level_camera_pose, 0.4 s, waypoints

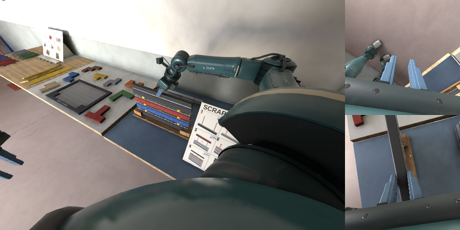R -61 375 529, -44 86 25, 48 0 88, 21. L -439 344 134, 2 100 1, -1 -1 100, 26. Base. Camera 604, 0 71 70, 100 0 0
R485594382456586525548500588021 L390586284502600501499499600026 B500500500

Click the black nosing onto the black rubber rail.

R485594382455586524547500588042
